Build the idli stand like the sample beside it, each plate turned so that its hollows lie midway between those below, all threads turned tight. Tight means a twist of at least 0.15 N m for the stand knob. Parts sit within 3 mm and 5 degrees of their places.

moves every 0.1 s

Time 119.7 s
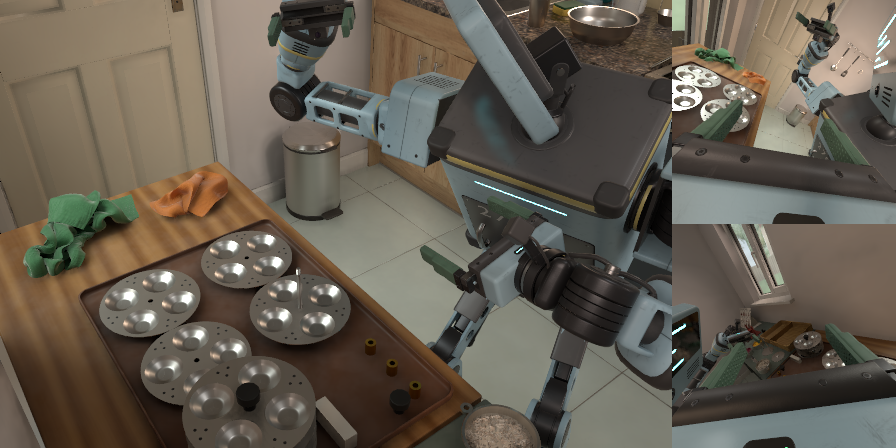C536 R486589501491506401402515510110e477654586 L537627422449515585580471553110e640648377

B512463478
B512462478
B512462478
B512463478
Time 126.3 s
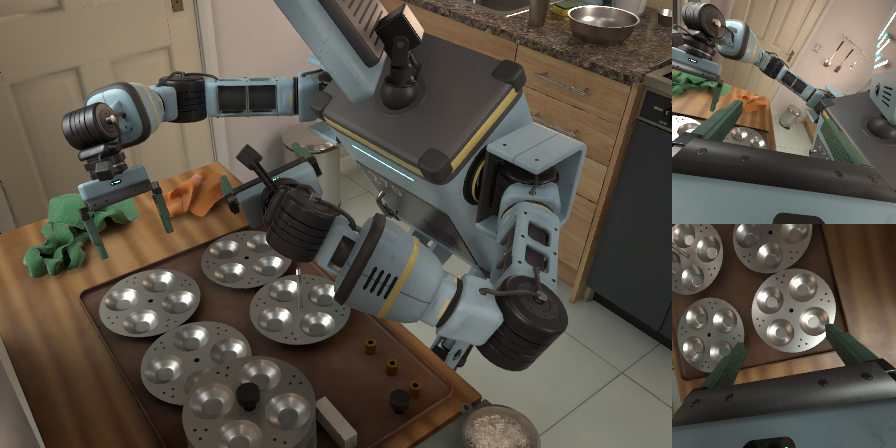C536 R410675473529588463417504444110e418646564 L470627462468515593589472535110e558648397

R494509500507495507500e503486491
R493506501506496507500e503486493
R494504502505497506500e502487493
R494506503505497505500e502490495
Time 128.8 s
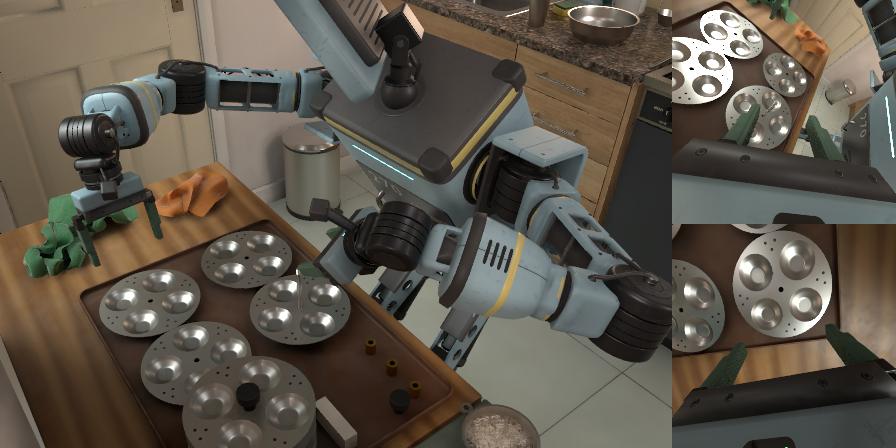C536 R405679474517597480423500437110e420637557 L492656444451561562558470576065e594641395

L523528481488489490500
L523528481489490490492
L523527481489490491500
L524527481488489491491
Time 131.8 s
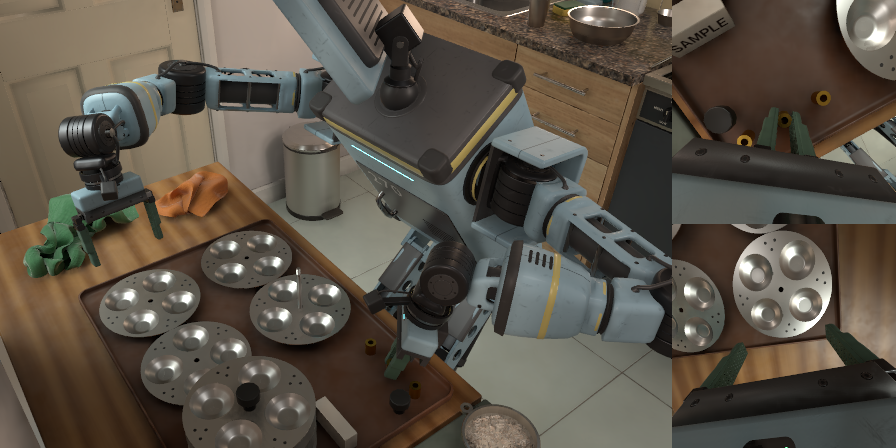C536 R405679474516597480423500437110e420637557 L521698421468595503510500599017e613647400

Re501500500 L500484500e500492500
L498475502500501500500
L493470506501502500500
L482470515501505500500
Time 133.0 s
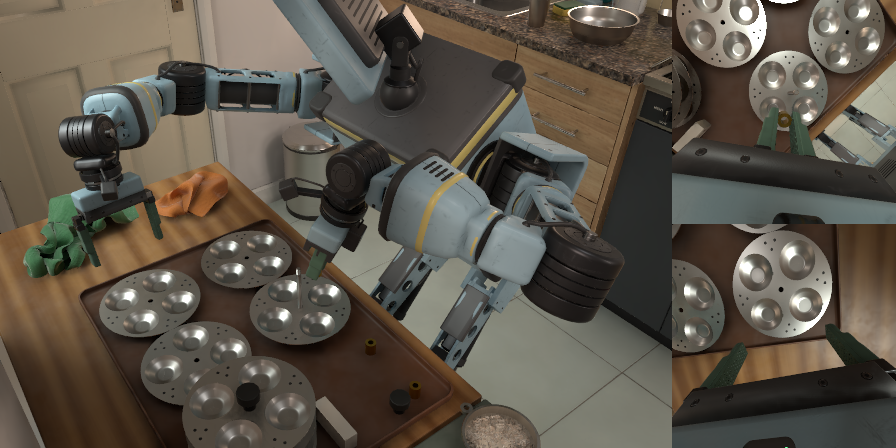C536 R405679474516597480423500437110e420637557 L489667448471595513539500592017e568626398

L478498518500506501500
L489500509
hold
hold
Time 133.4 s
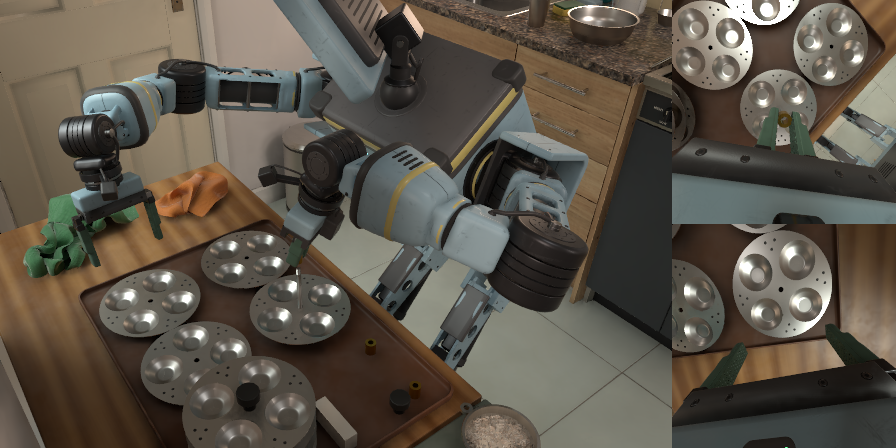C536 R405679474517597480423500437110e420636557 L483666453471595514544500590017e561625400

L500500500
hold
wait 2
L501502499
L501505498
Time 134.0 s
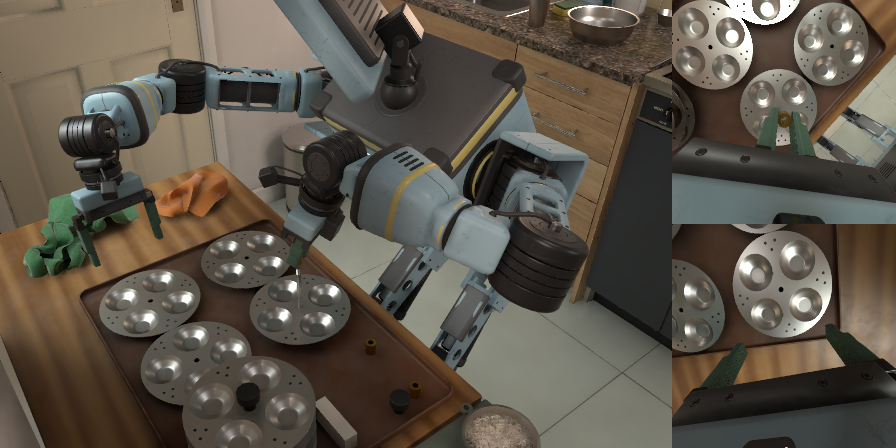C536 R405679474516597480423500437110e420636557 L483667453471595514544500590017e561625400

L500507498
L500509499
L500510500
L500512500
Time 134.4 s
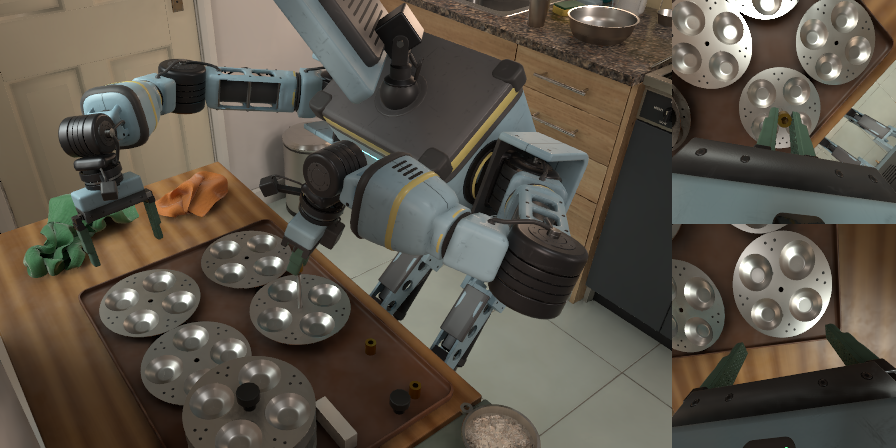C536 R405679474516597480423500437110e420636557 L483671452471595514544500590017e561627399

L500520500
L500527499
R500500500 L500530500e500512497
L500530500e499511498
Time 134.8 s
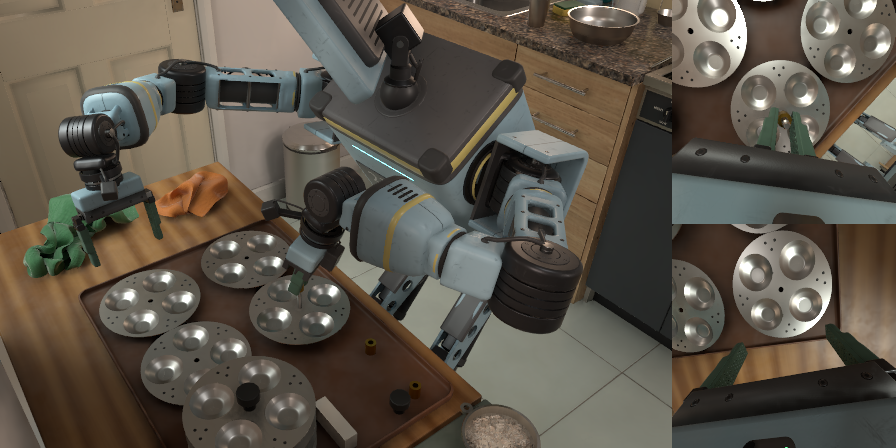C536 R405679474516597480423500437110e420636557 L483683452471595514544500590017e561632398

L500527500e499511498
L501523500
L501515500
L500506500
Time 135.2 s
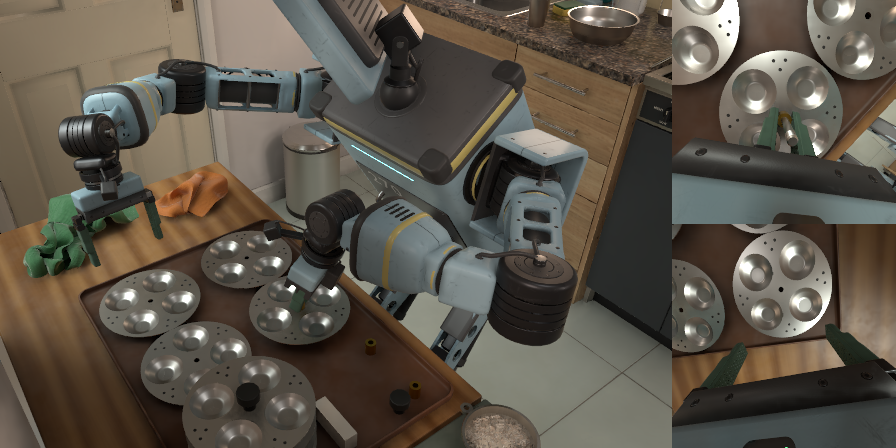C536 R405679474516597480423500437110e420636557 L483691452471594514544500590017e561637397

L500503500
hold
hold
L500501500500500500515
hold
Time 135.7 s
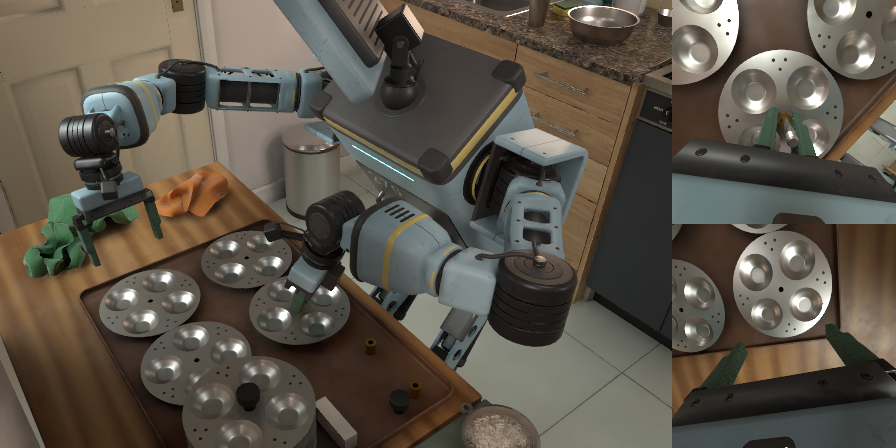C536 R405679474516597480423500437110e420636557 L483692452470594514544500590025e561637397

hold
hold
R500505500 L500496500500500500510
R500514500 L500491500
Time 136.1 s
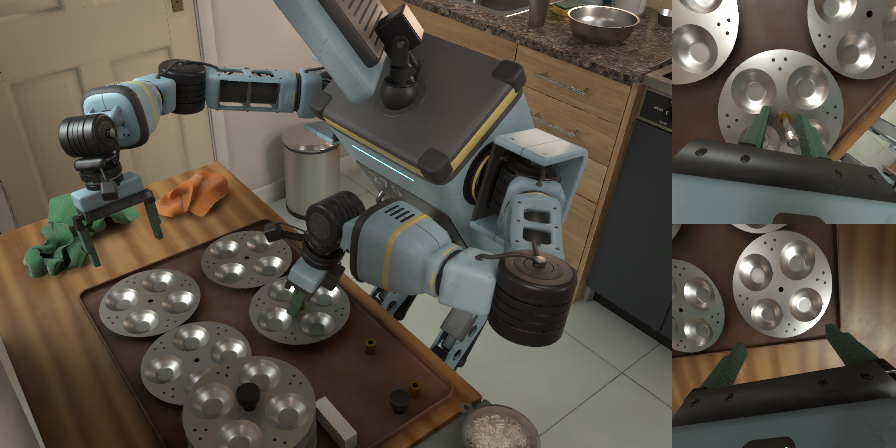C536 R405679474516597480423500437110e420637557 L483691452470594515544500590042e561637397

R500521500 L499481500500502500516
R500523500 L499468500499504499500
R500517500 L491467499499506499514
R500508501 L475477496499508499500
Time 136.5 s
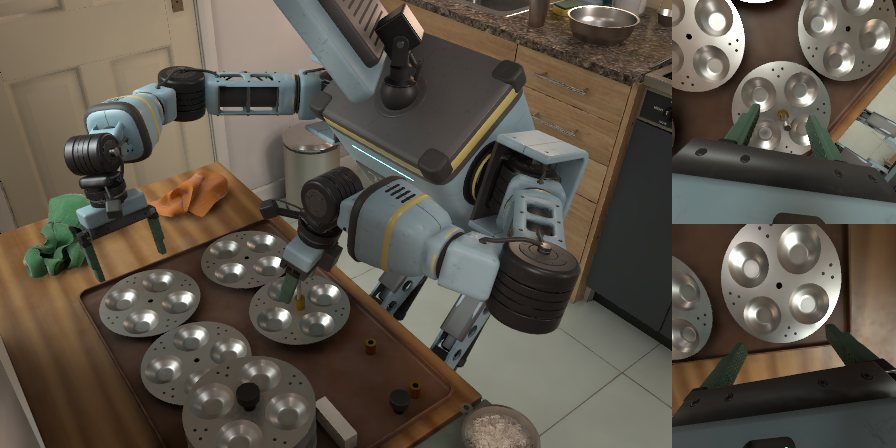C536 R405688474517597480423500437110e419641558 L481680452472595515549500587070e559632398

L461489493499509498511e470493511
L453496492500509498500
L450500492499508499510
L450502492499508500500
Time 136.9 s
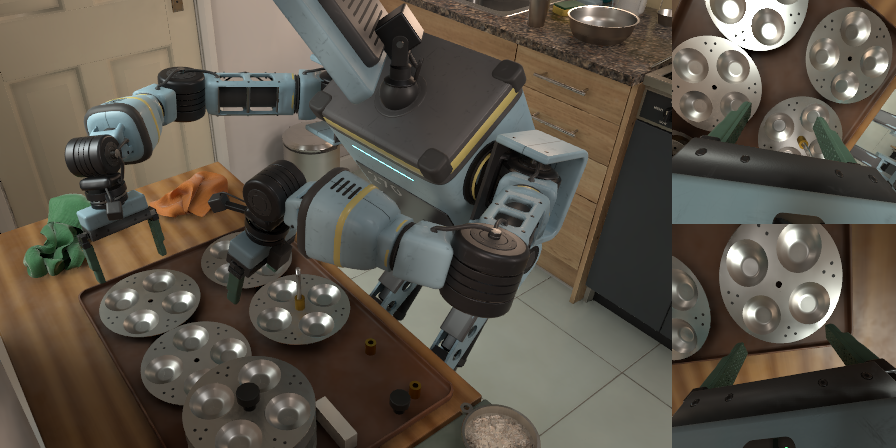C536 R405689474516597480423500437110e419641558 L465677449476596518559500581087e544631404

R500500500 L451504492499508500511
L453509492499508499500
L456517492499509499508
L460525493499510499500
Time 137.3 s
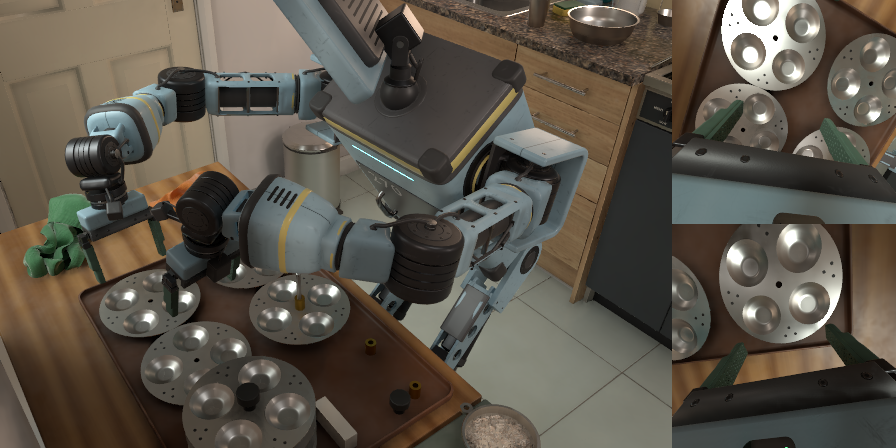C536 R405689474516597480423500437110e419641558 L441681446481596520570499571110e526636415

L468527494499508500500
L477524495499506500500
L486516497499504500500
L494508499
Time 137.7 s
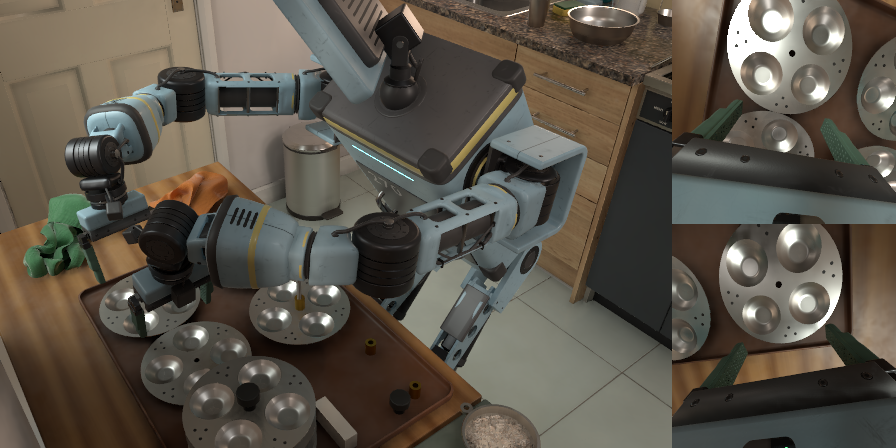C536 R405689474516597480423500437110e419641558 L430690444484597521577499564110e516642425

hold
hold
hold
hold
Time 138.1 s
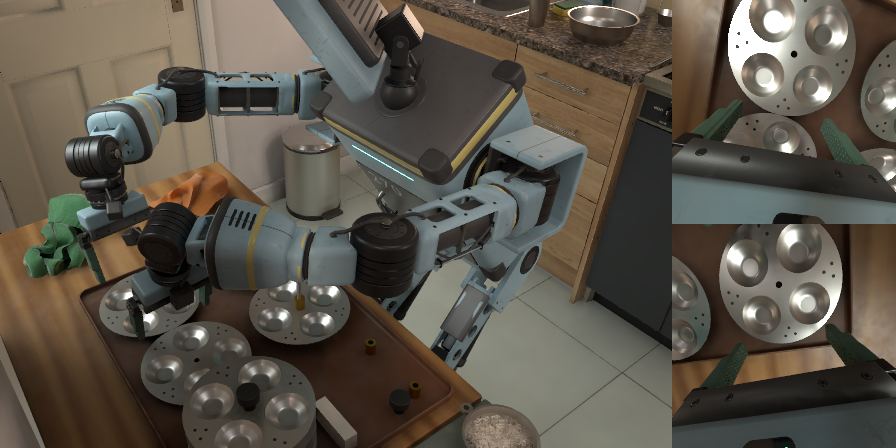C536 R405689474516597480423500437110e419641558 L430691444484597520577500564110e516642425

R498503500 L498504499499501500500
R496507501500501500500 L496509498500503500500
R495511501500502500500 L497514499
R495514501500502500500 L499515500
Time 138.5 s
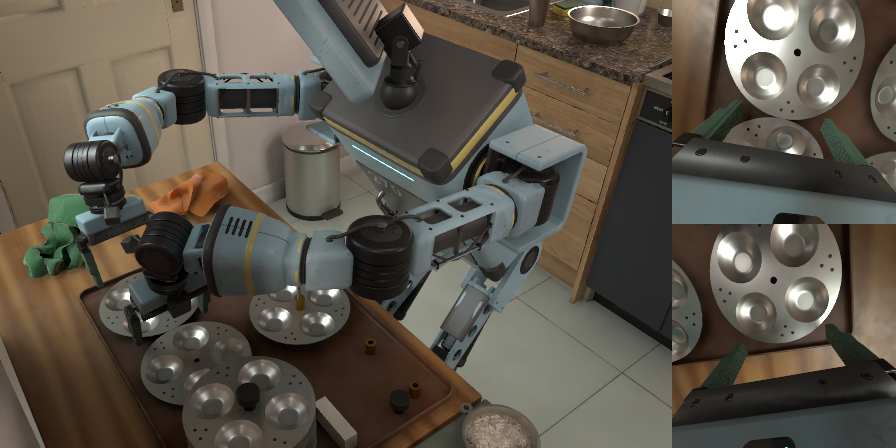C536 R403691475516597480422500438110e419643558 L429694443484597521579499561110e515644426

R497515500 L500512499
R499512500 L500509499
R500509500
R500506500
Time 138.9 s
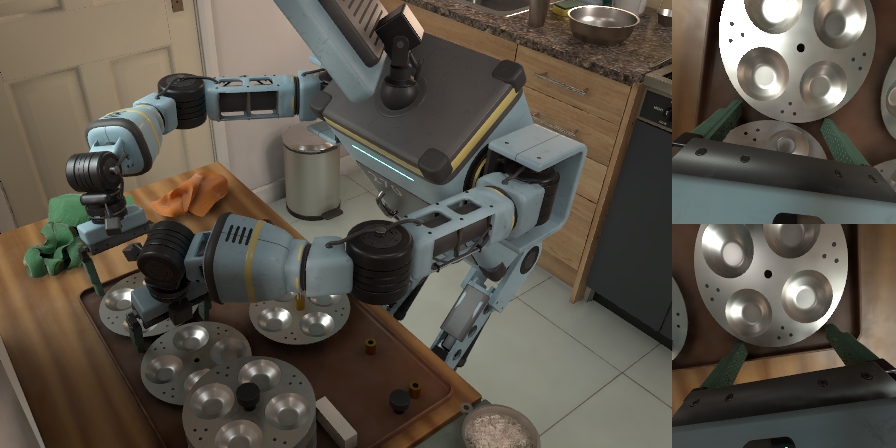C536 R403697475516597480421500438110e419645558 L429698443484597521579500561110e515646426

R500503500
hold
hold
R500500500500500500472 L500501500500500500472
hold
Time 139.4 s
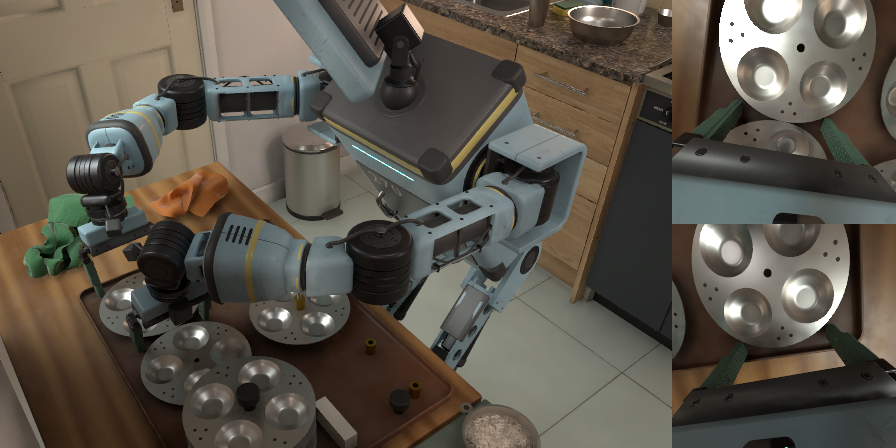C536 R403698475516597480421500438107e418646558 L429698443484597521579500562105e515646426

hold
hold
R502498498 L500499503
R502493498 L500495503
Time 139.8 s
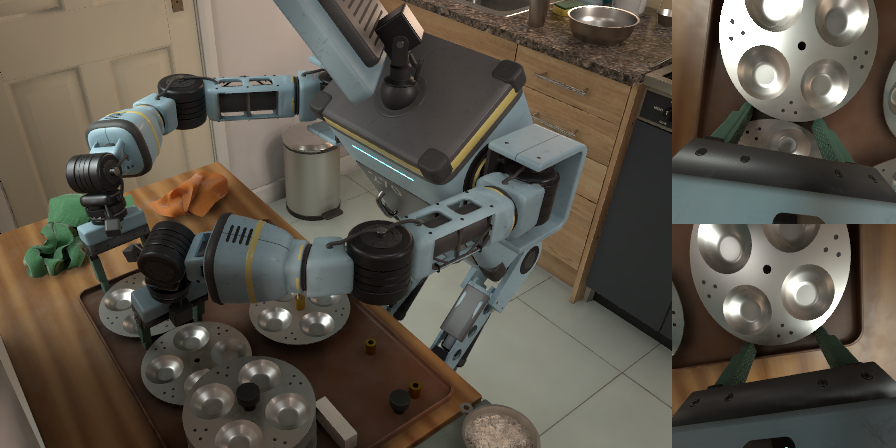C536 R402698475516597480421500439083e418646559 L429698442484597520579500562083e515646426

R502486498 L500487503
R505477499499501500500 L502476504
R511470501 L506469505500502500500
R523471504499502500500 L518471508
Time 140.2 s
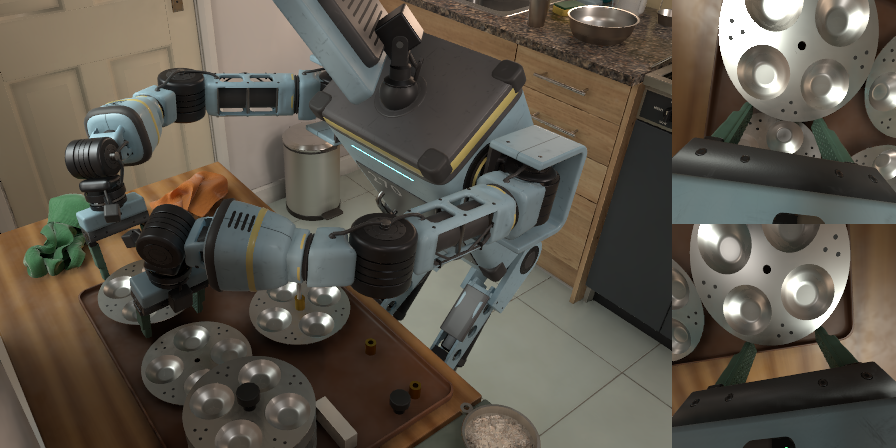C536 R404689476515597480420500439083e419642560 L430690443485597520579500561082e516642425

R535477507 L529477511501502501500
R540480508499502499500e500486517 L535480512501503501500e527485474
R541481509 L535480513501503500500
R540481509500501499500 L535481514
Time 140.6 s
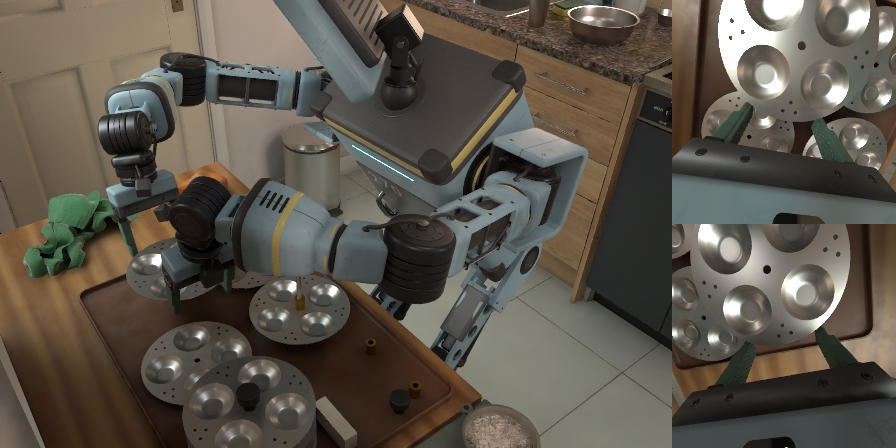C536 R419680480515597479419500442083e418636567 L445681446485597520581501559082e527635414

R540481509500501499500 L535481514502502500500
R541480509499502499500 L536481513502503500500
R541481509499502499500 L535481513501503500500
R536483508 L531483513
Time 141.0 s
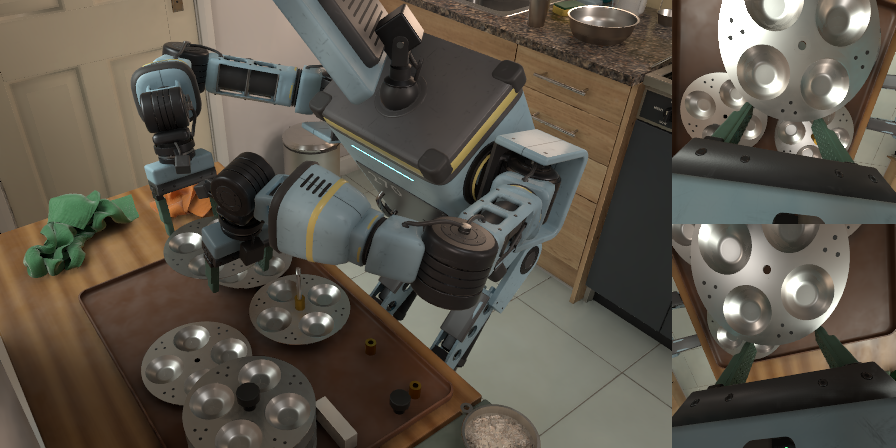C536 R436672485514597479417500444083e419631571 L461673450486597521582500557082e538631407

R531486506499501499500e503488502 L526485511501502500500
R523490503 L518489509
R515494501 L511493507
R508497499 L505496505
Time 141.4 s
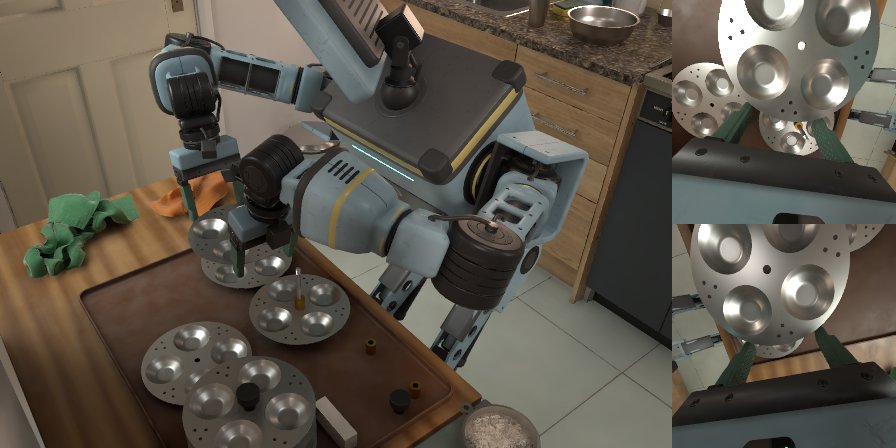C536 R446667487514597479417500445083e420628572 L470668453486597521583500556082e544629405

hold
hold
hold
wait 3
R508500494 L504500500
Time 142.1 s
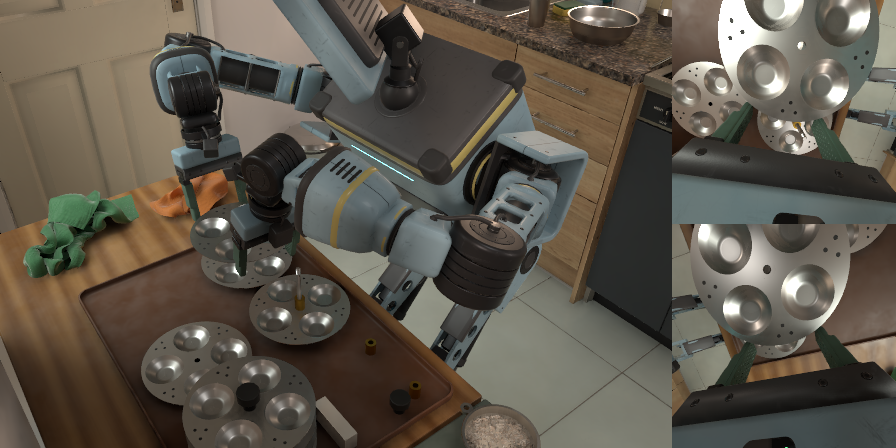C536 R446667487515597479417500445083e420628572 L470668453487597521583499556082e544629405

R515500489 L511500495501502501500
R523500482499501500500 L519500488e520501491
R528500478 L524500484e527501489
R530500477 L526500483
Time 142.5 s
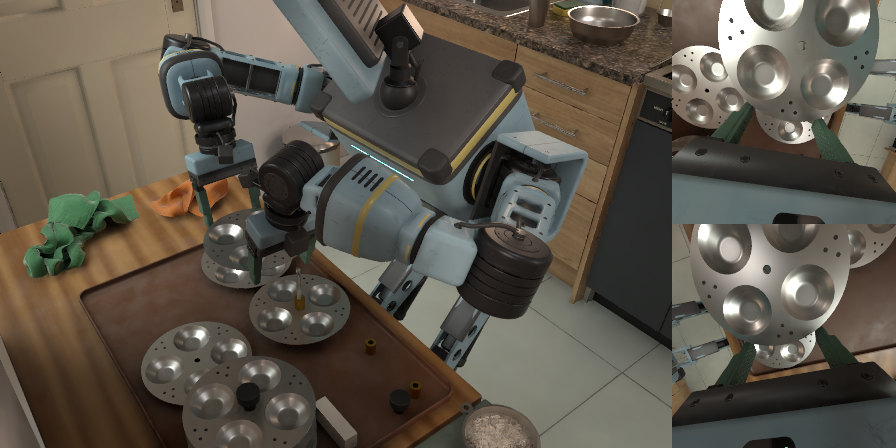C536 R454667482514597479416500446083e421626565 L478668447486597521583500555082e553630401

R531500477499501499500 L527500483501501500500
R531500477 L527501483
R529501477 L525501484501501500500
R524502481e508495478 L520502487
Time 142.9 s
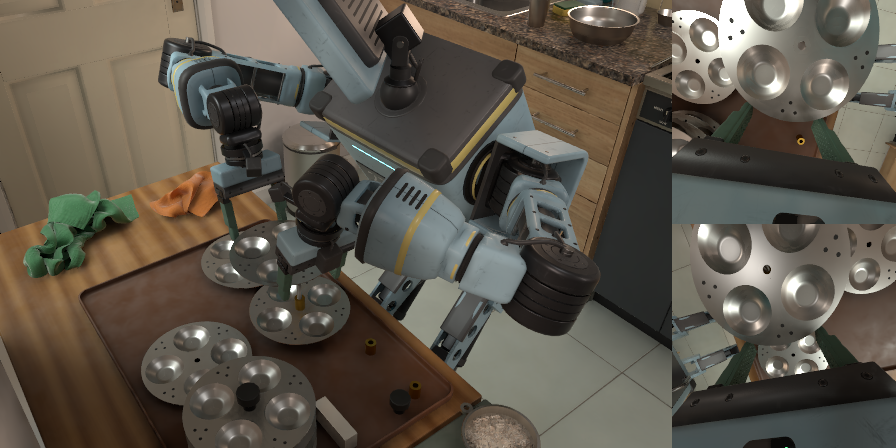C536 R467668473514597479416501446083e424624552 L490669438487597521584500555083e567632397

R517504486e507495484 L514504492
R511505490 L508505497
R507506493 L504506500
R504506495 L501507502
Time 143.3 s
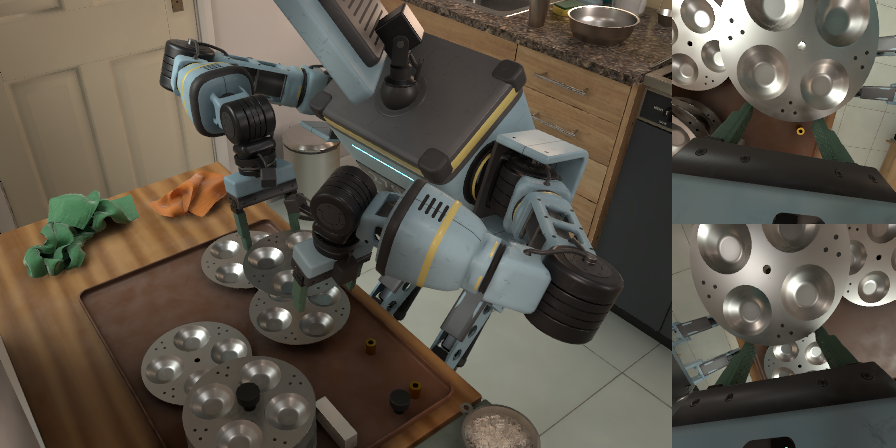C536 R471670469514597479416501446083e426623548 L494671435487597521584499555083e572634395

R503506496 L499507503
R502507497 L499507503
R502507497 L499507504
R502506497 L499507504
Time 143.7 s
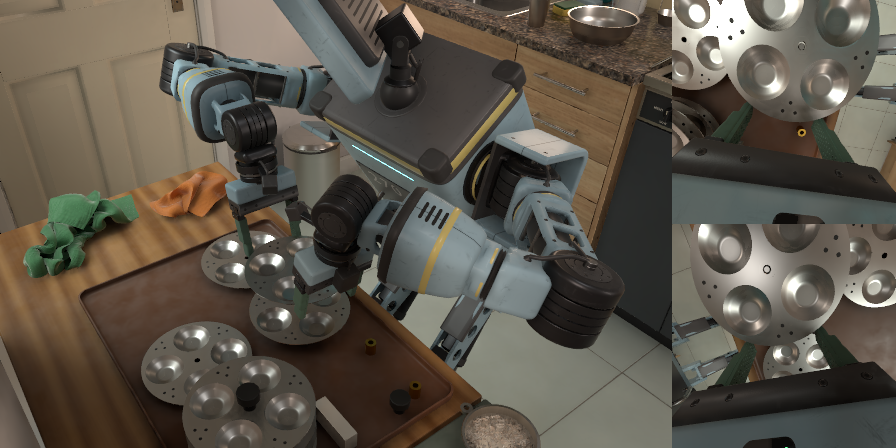C536 R471673469515597479416501446083e426624547 L495674434487597521584499555083e573636395

R502505497 L499505504
hold
hold
L498500503
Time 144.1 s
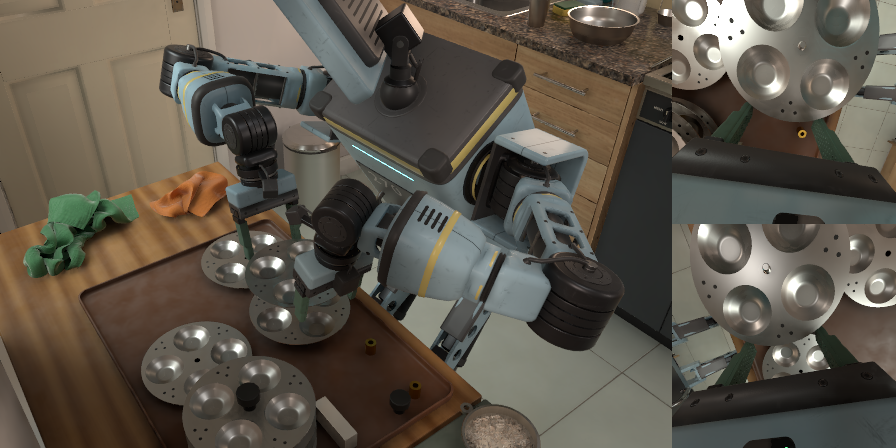C536 R472675469515597479416501446083e425625547 L495676434487597521584499555083e573637395

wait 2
L499500504
R502500497 L499501504
R502504497 L499505504
R502510497 L499510504e500501500
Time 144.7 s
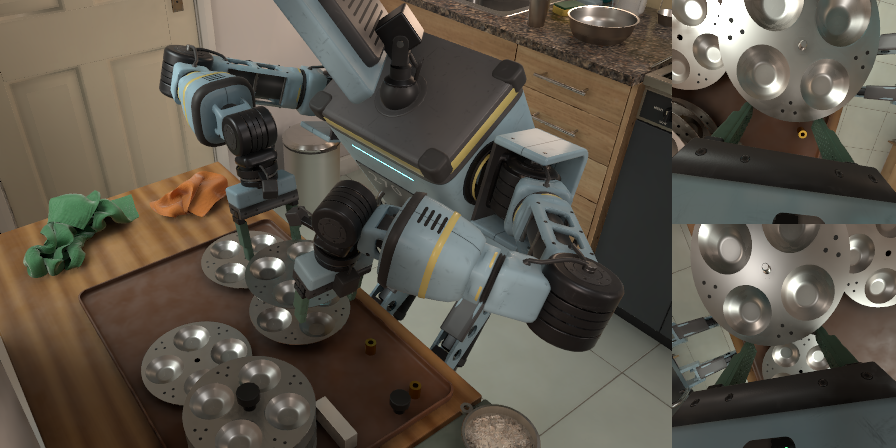C536 R471675469514597479416501446083e425625547 L495677434487597521584499555083e573637395

R502516497 L499516504
R502521497 L499520504
R502523497 L498523504
R502521497 L498522503
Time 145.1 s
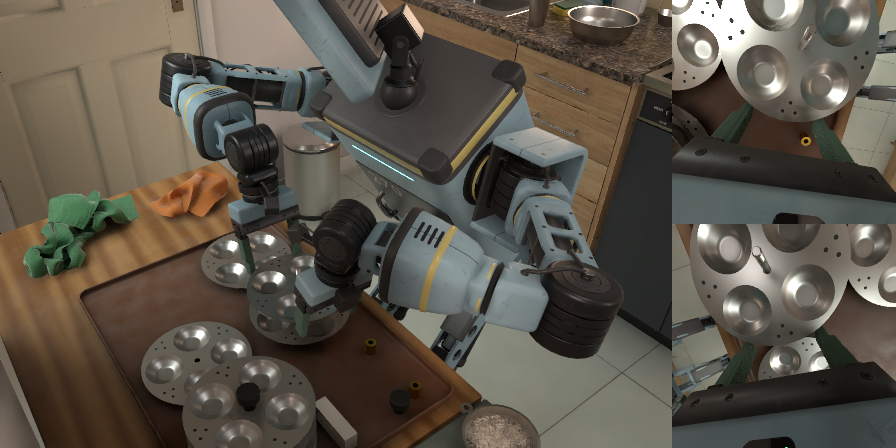C536 R471684469515597479416501446083e424630546 L495685434487597521584499555083e574640394

R502515497 L499515504
R502509497 L499509504
hold
hold
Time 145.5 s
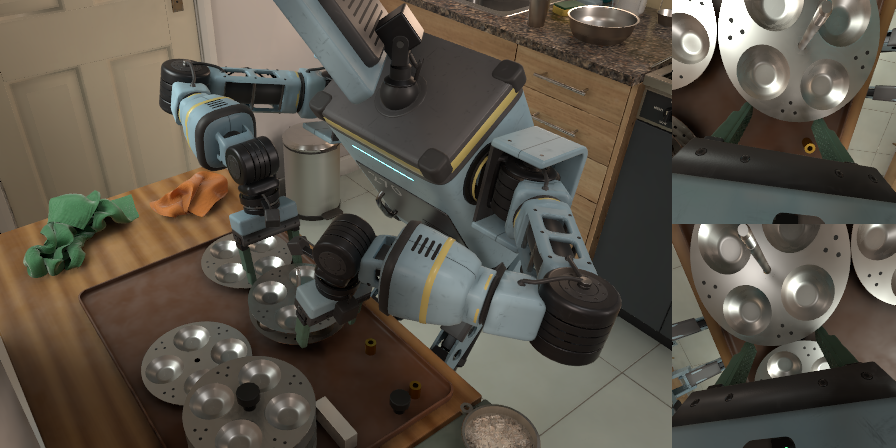C536 R471689469515597479416501446083e424632546 L495690434487597521584499555083e574642394

hold
R501500499 L500500502
R499499501 L501499500
R497494504 L504492496
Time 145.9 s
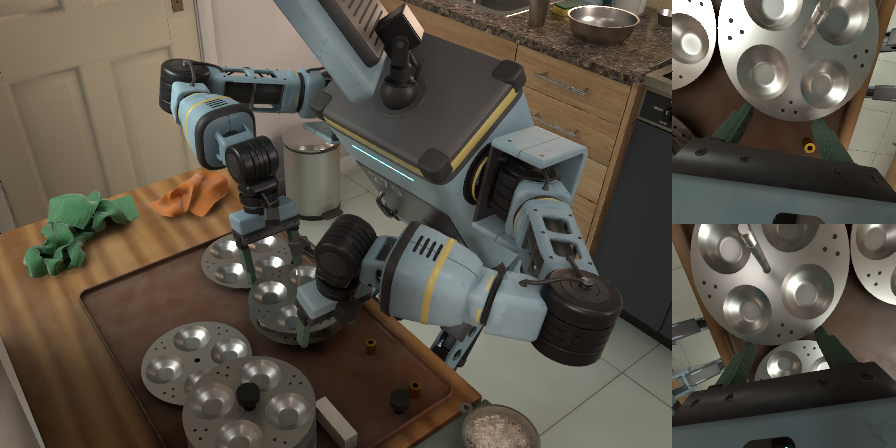C536 R471688469515596478416501446082e424632547 L495689434487597522584499554082e574643394

R494489509499500500504 L506487492501499500492
R488490517e495494521 L509489493501494501500
R481494524500499500511e493497529 L511494496501489501484
R474500531501498500500e491504537 L513499499500485501500
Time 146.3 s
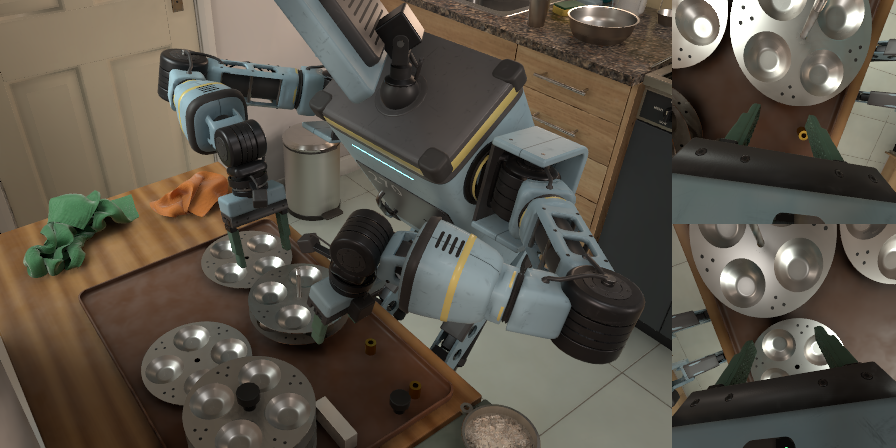C536 R465685478515596478416500445082e421631556 L500685432483596521577499564064e580641394

R471505535501498500518e491509543 L513503500500483501490
R470507537500498500500e493511547 L513504500501482502500
R470506537500498500510e496511548 L513503501501482502489
R470506536501498500500e500508544 L513503500501482501500
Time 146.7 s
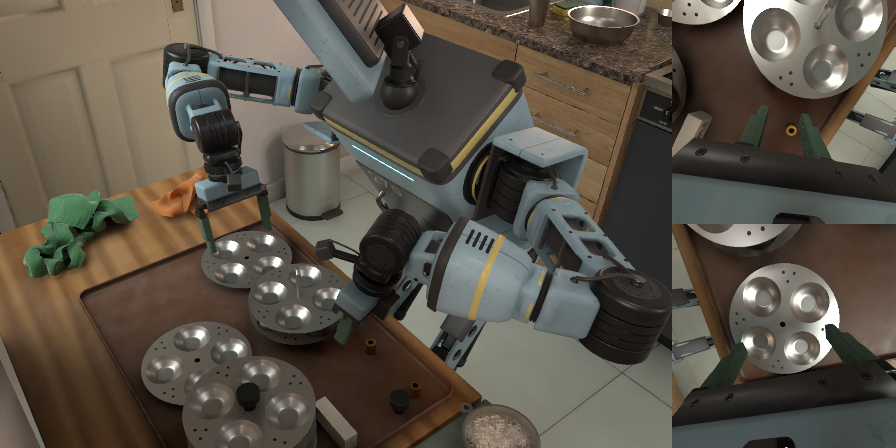C536 R451688494515596478418500443110e418635576 L505687432475595517557500582043e590642394

R472507534501498500500 L514504500501482501490e520500503
R478504527500498501500 L514503500501483501500
R485503519 L513503500501483501495
R493502509501499500500 L511504500501486501500
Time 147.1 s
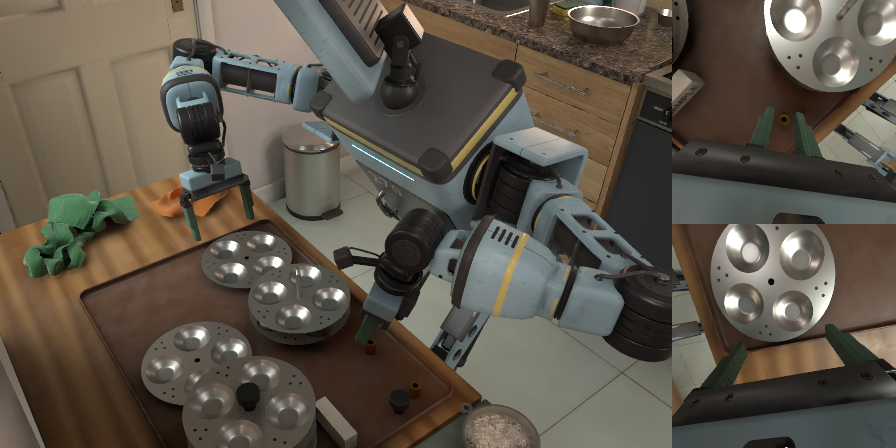C536 R443689505515597479419500441110e419638592 L511688432470595511533500594028e598643396

R498501502 L507502500500491501500
L504501499500495500500
hold
L500500500
hold
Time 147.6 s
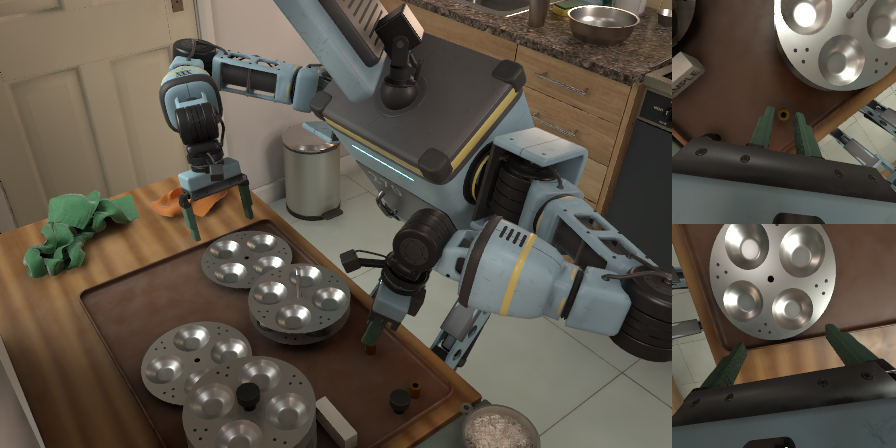C536 R443690505515597479420500440110e420638592 L513689432469595509527500596028e601643396

hold
L500505501
L500511501
L501517501
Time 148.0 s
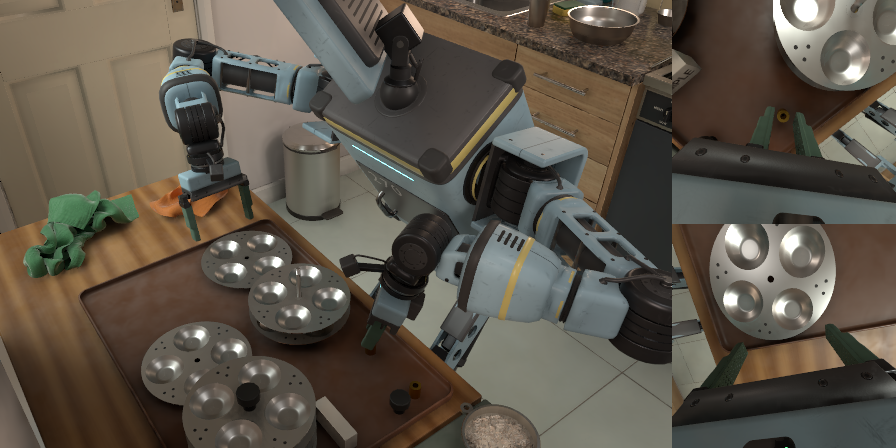C536 R443690505515597479420500440110e420638592 L513691432469595509527500596028e601644396

L501519501
L500515500
L500509500
L500504500
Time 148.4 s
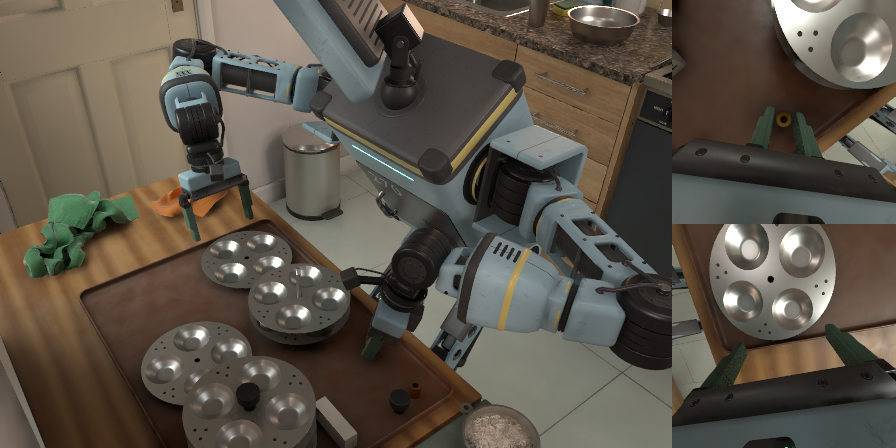C536 R443690505515597479420500440110e420638592 L513698432469595509527500596028e601647396

hold
hold
L500500500500500500472
hold
hold
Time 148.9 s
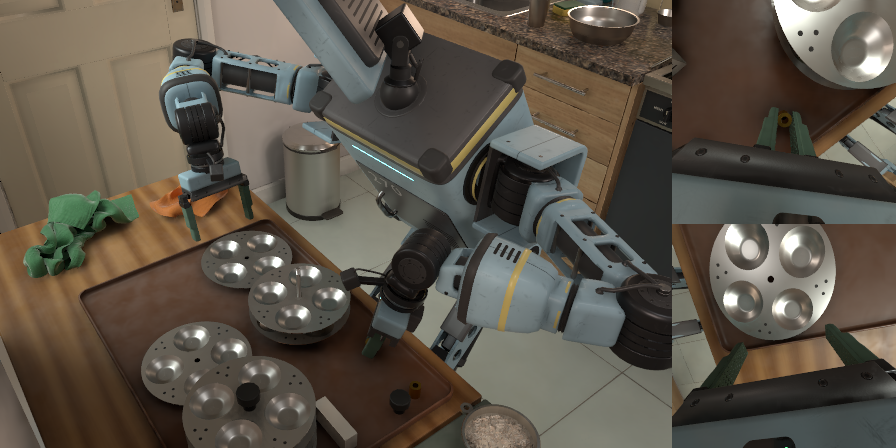C536 R443690505515597479420500440110e420638592 L513698432469595509527500596017e601647396

hold
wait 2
L500497500
L500491500
L499482500
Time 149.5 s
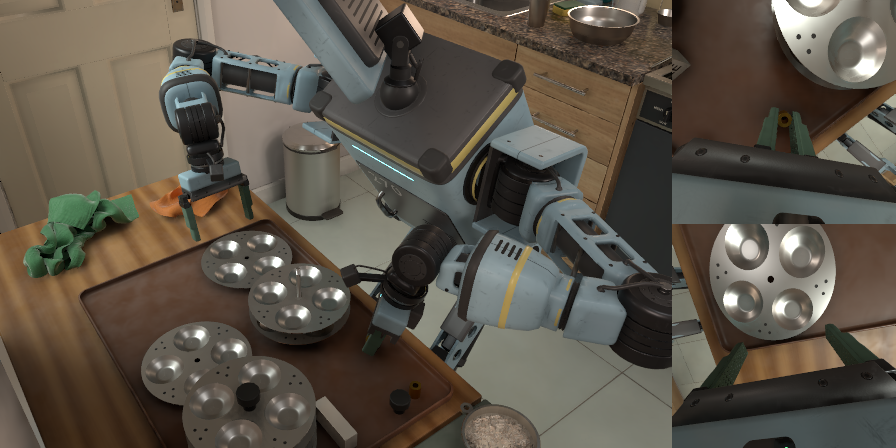C536 R443690505515597479420500440110e420638592 L513695432469595509527500596017e601646396

Re500501500 L499474501e498488500
L494469504500502500500e492485499
L486466509500505500500e480483497
L479466515500508500500
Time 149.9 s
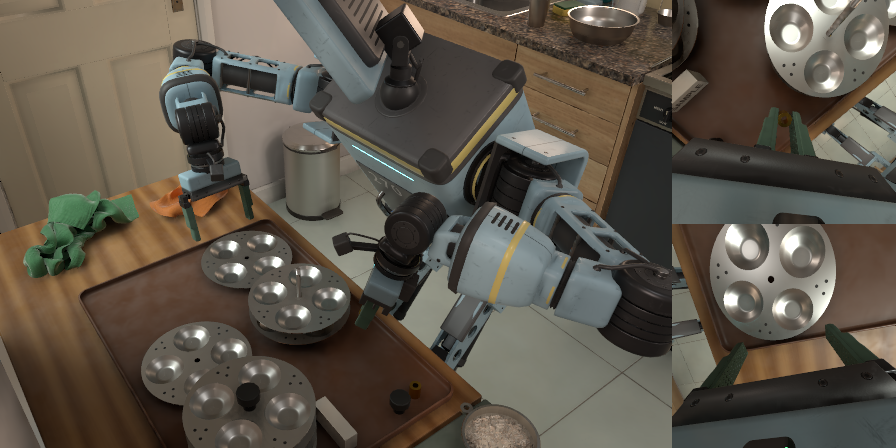C536 R443690505515597479420500440110e419639592 L510683434469595510530500595017e596640396

L474466518500509500500
L472469519500509500500
L470474520500509500500
L467482522500509500500e457483505
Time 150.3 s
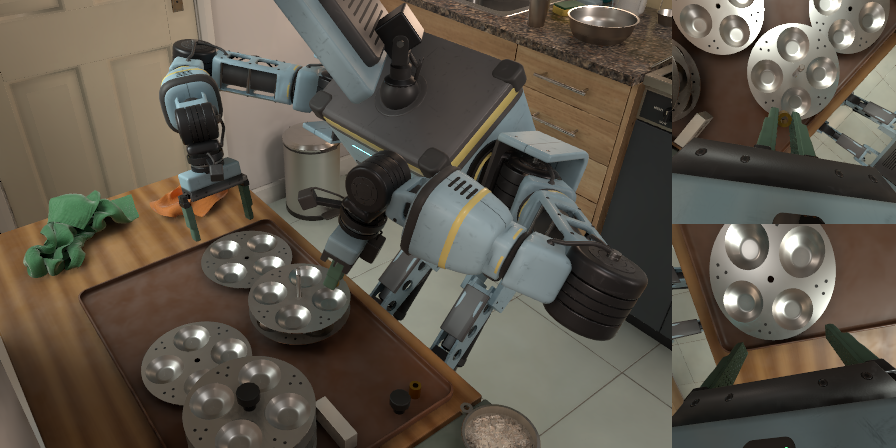C536 R443690505515597479420500440110e419638592 L496669444472595514545500589017e579633395

L465488524500509501500
L468494522500507501500
L476498517501506500500
L485500510
